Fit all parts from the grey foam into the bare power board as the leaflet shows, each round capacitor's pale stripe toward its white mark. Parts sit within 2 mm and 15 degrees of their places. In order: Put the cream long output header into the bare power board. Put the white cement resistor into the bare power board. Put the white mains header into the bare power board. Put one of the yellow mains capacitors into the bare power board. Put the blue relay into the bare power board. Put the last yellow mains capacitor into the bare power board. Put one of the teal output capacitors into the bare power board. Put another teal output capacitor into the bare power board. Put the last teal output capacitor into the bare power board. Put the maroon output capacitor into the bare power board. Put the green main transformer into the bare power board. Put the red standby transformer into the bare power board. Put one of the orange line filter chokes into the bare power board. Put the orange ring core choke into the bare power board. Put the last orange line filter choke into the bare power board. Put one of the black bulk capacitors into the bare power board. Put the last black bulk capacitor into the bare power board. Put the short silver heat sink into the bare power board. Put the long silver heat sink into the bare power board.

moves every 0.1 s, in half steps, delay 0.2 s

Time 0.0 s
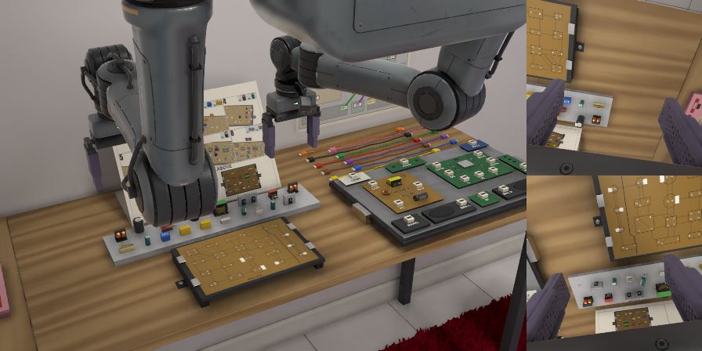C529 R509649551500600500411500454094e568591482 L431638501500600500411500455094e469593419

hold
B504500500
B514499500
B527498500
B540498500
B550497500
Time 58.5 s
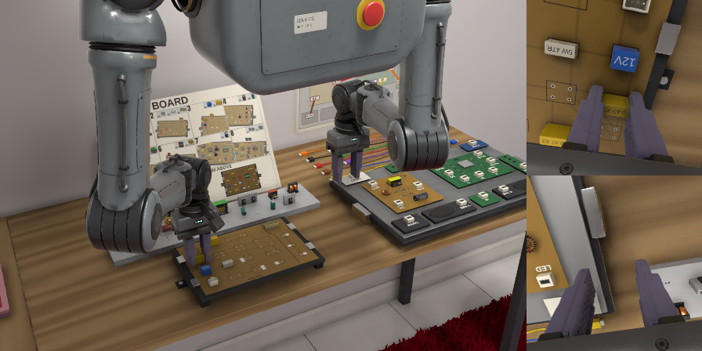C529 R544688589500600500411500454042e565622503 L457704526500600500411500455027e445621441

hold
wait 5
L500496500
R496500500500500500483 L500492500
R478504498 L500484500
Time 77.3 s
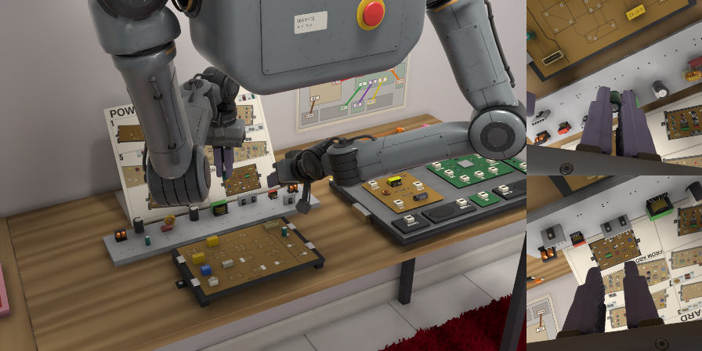C529 R505681573463572558408479468022e597613500 L474671560500600500402500518011e460622473

R583518527422538466500 L571544454500506498500
R583516527438510471500 L571544452500508498500
R580514531460472480500 L569544452502508498500
R583514539479446488500 L573544454502508498500
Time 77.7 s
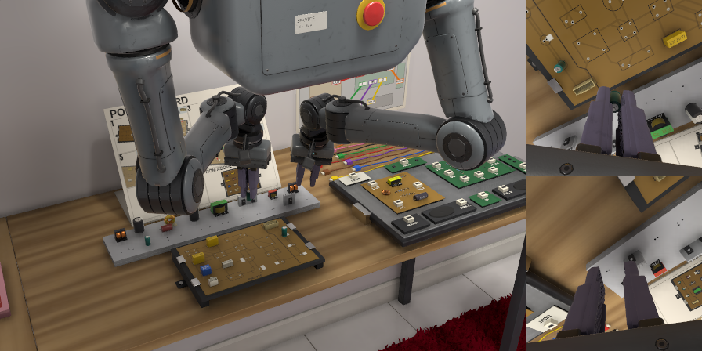C529 R523685579494599514400494503022e575620498 L489681550499600499403500523011e456623468

R579512544493434495500 L573544454500508500500
R562510535500446498500 L570542456500506500500
R541508526500466500500 L564538459500504498500
R520504514500484500500 L549530466500504498500
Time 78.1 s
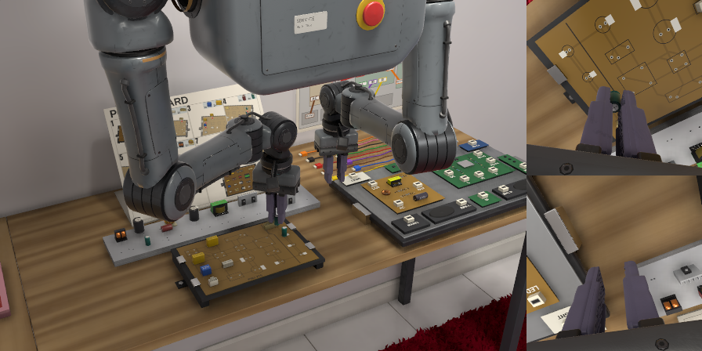C529 R540687587500600500407500464022e565622501 L505691540499600500404499529011e453623468

R507500505 L534520478
L519510488
hold
R498500500500500500500 L500500500
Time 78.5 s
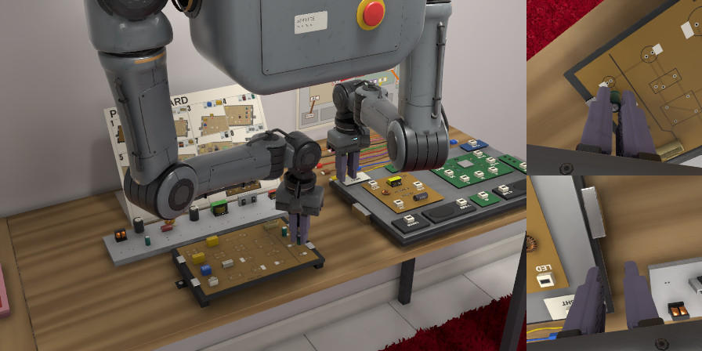C529 R545688589500600500411500454022e565622503 L514697533500600500405500531011e454622470

hold
hold
L500508498500502500500
L498516498
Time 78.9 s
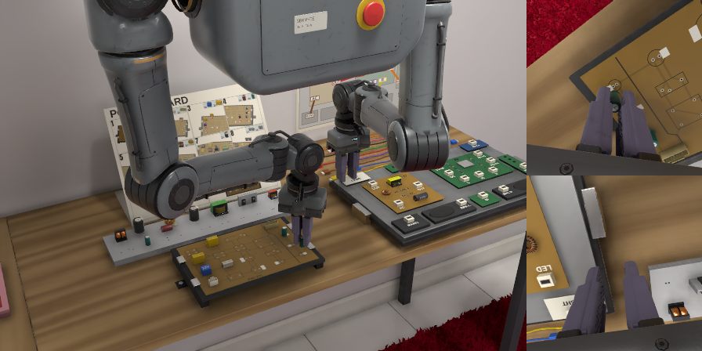C529 R544688589500600500411500454022e565622503 L514697533500600500405500531011e454622470

L496516500
L498512500
L500508500
L500506500
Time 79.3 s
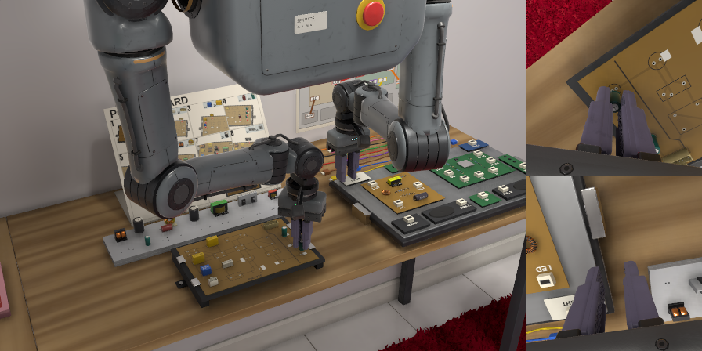C529 R544688589500600500411500454022e565622503 L514700533500600500405500532011e453622470

L500504500
L500504500
hold
L500502498
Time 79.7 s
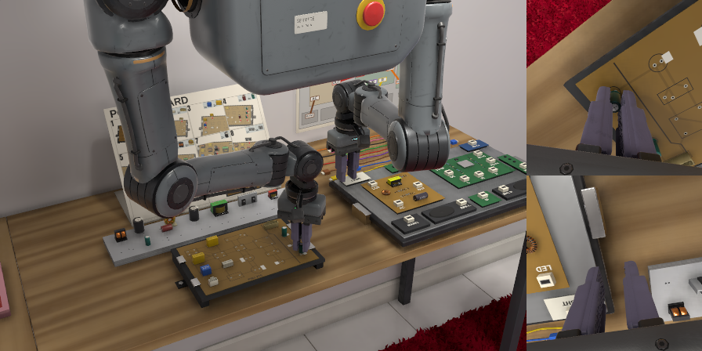C529 R544688589500600500411500454022e565622503 L514701533500600500405500531011e453622471

hold
L500500500
L500500502
L502500502
L502502500
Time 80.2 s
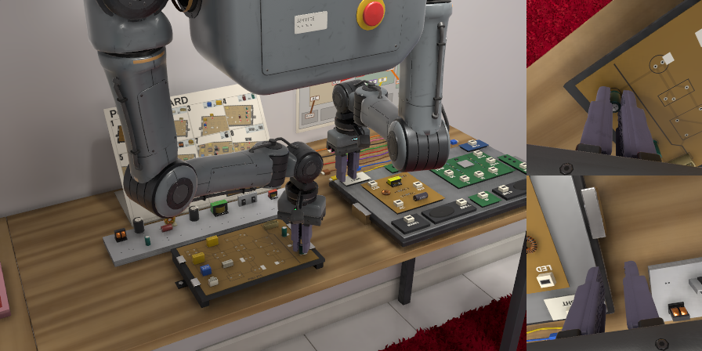C529 R544688589500600500411500454022e565622503 L514701532500600500405500531011e453622471

L500504498
L498504500
L500504500
L500504500
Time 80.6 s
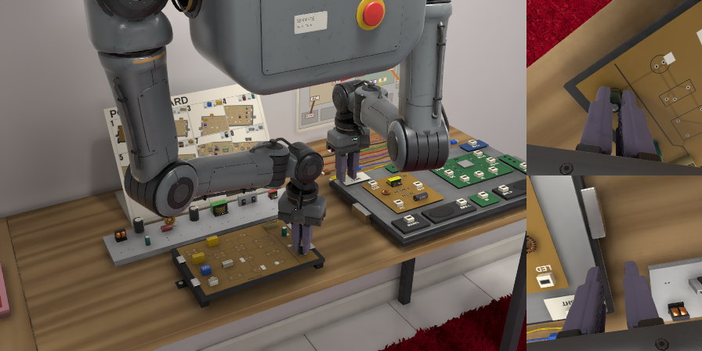C529 R544688589500600500411500454022e565622503 L514702532500600500405500531011e453622471

hold
hold
L500500500500502500518
hold
hold
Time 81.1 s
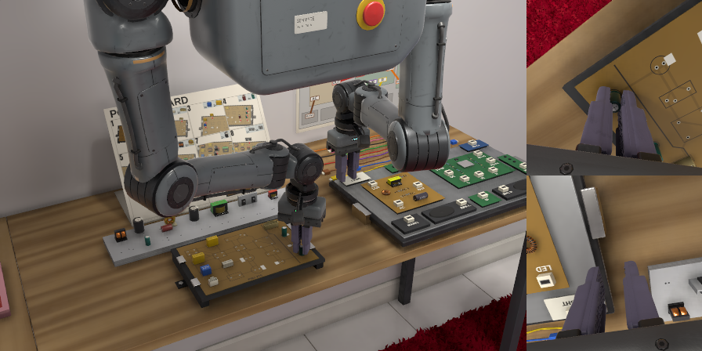C529 R544688589500600500411500454022e565622503 L514702533500600500405500532011e453622471

hold
hold
hold
hold
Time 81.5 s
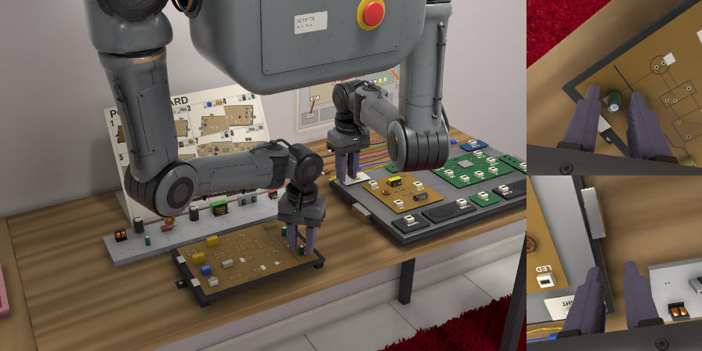C529 R544688589500600500411500454022e565622503 L514702533500600500405500532029e453622471

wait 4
L500498500
L500490500
L500478500
L486476502500496500496
L454482507500492500500
L421490513500486500500
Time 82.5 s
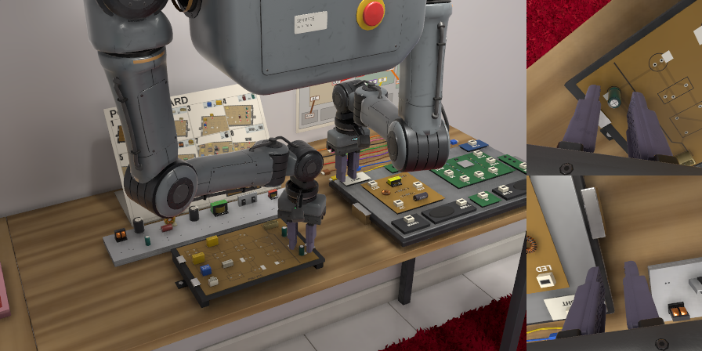C529 R544688589500600500411500454022e565622503 L514700533500600500405500532029e453622470

L405496517500482500500
L401500517500478502500
L401502517500474502500
L399502517500470500500
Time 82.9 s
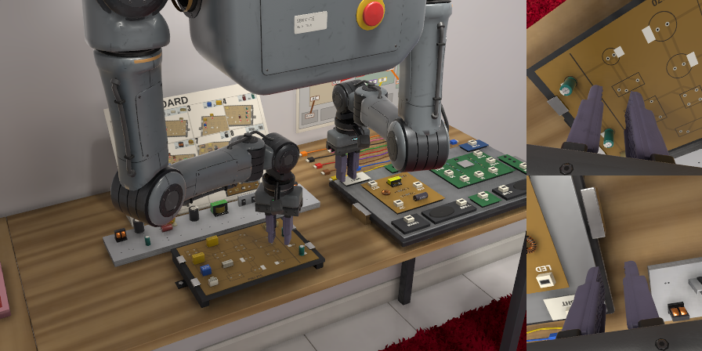C529 R544688589500600500411500454022e564622503 L499697535501600500403501523025e449623464

L397500515500468500500
L399500517500468500500
L399500517500468502500
L399500517500468502500
